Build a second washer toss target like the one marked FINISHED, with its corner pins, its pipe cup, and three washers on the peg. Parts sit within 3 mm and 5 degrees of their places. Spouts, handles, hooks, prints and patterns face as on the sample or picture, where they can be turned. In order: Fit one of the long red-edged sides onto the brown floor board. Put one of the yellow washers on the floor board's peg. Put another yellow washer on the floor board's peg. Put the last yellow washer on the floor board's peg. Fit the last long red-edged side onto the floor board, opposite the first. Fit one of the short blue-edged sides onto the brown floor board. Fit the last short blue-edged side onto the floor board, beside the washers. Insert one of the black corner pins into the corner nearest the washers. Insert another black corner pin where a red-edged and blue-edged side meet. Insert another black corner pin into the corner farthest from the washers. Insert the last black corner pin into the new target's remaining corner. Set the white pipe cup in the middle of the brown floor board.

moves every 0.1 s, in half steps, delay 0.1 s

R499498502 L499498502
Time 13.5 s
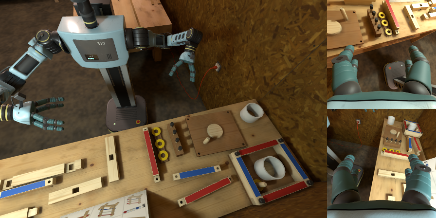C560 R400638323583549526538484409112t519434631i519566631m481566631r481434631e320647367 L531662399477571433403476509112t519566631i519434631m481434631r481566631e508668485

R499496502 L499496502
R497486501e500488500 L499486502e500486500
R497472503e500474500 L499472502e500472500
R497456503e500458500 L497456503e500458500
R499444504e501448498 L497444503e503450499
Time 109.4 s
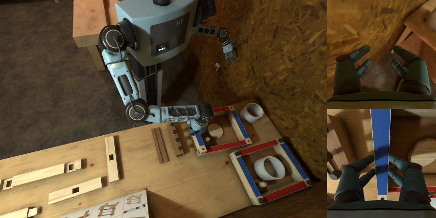C560 R554704334503600501597497522025t518480632i519521631m481521631r481481631e476640331 L637691474563571468455500411048t519532631i519468631m481468631r481532631e527639488

R498498499500500500500
Rt501511496
hold
hold
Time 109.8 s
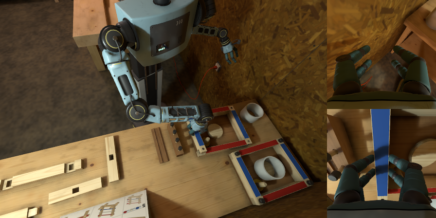C560 R554705334503600500597497522025t518480632i519521631m481521631r481480631e477640331 L637691473563571468455500411048t519532631i519468631m481468631r481532631e527639488

hold
hold
R496498499503500499500
R498490499
R497480501502500501500
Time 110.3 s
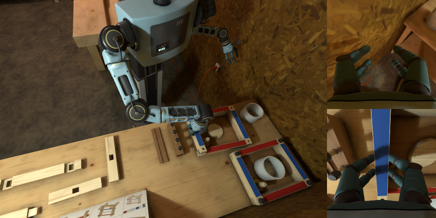C560 R554704334503600501597497523025t519480631i519521631m481521631r481480631e476640330 L637691473563571468455500411048t519532631i519468631m481468631r481532631e527639488

R499472502502500501500
R499472504
R499480504502500501500
hold
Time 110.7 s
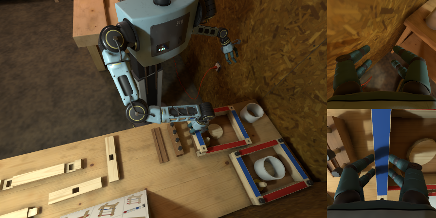C560 R554700334503600502597497523025t519480631i519521631m481521631r481480631e476639330 L637691473563571468455500411048t519532631i519468631m481468631r481532631e527639488

R497494501
hold
hold
R500498496508500501500
R498498493515502501500
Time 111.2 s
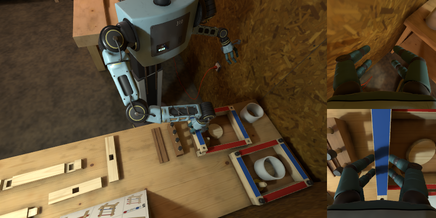C560 R554700335502600502597497523025t519480631i519521631m481521631r481480631e477639330 L637691473563571468455500411048t519532631i519468631m481468631r481532631e527639488

R499498491517502500500
R498498493515502501500
hold
hold
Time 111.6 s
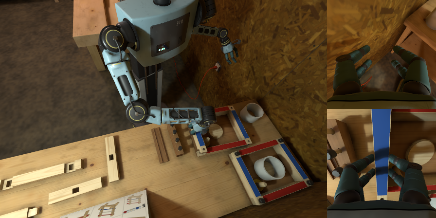C560 R554700333501599511598496521025t519480631i519521631m481521631r481480631e477639329 L637691473563571468455500411048t519532631i519468631m481468631r481532631e527639488

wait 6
R496498499
hold
hold
hold
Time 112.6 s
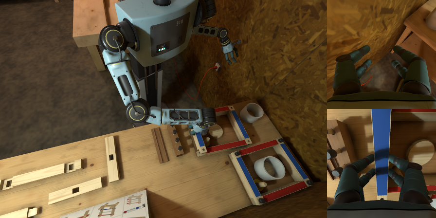C560 R554700333501599512598496521025t519480631i519521631m481521631r481480631e477639329 L637691473563571468455500411048t519532631i519468631m481468631r481532631e527639488

R496498500
R496502500
R496508500
R495510502498500499500
R495512502
R496512500
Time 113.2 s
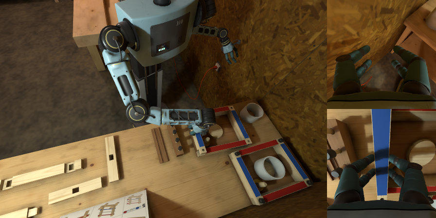C560 R554701333501599512598496521025t519480631i519521631m481521631r481480631e477639330 L637691473563571468455500411048t519532631i519468631m481468631r481532631e527639488

R496514500
R497514501
R497512501
R497512501
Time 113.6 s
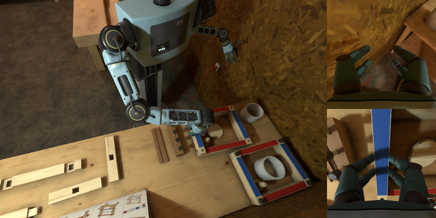C560 R554704333501599511598496521025t519480631i519521631m481521631r481480631e477640330 L637691473563571468455500411048t519532631i519468631m481468631r481532631e527639488

R497512501
R497512501
R497512501
R498512499
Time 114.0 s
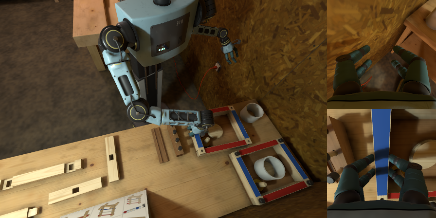C560 R554707333501599511598496521025t519480631i519521631m481521631r481480631e478640331 L637691473563571468455500411048t519532631i519468631m481468631r481532631e527639488

R498512499
R500510500
R501506503
hold
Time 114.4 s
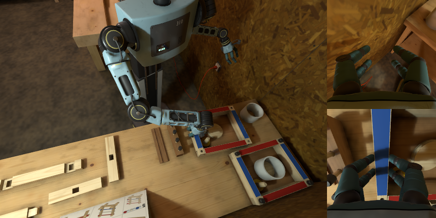C560 R554709333501599511598496521025t519480631i519521631m481521631r481480631e478640332 L637691473563571468455500411048t519532631i519468631m481468631r481532631e527639488

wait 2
R498502499t500507498i500487496m500487496r500512496
Rt500503500i500496499m500496499r500504499
Rt500499500i500501500m500501500r500499500
Rt500497500i500503500m500503500r500497500
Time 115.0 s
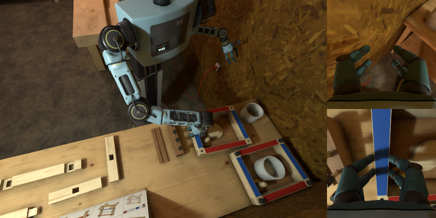C560 R554709334501599511598496521027t519479632i519522631m481522631r481479631e479640332 L637691473563571468455500411048t519532631i519468631m481468631r481532631e527639488

Rt500496500i500504500m500504500r500496500
hold
Rt500498500i500501500m500501500
hold
R496496500t500498499i500501500m500501500r500498500
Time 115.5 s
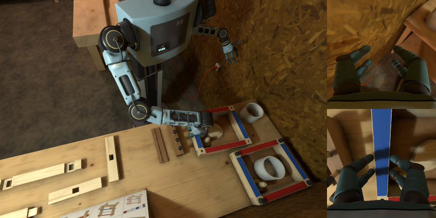C560 R554709333501599511598496521034t519475632i519526631m481525631r481475631e479640332 L637691473563571468455500411048t519532631i519468631m481468631r481532631e527639488

R498482499500502500500
R500466496502506501500
R506446489504516501500t500499500
R511436483508528503500
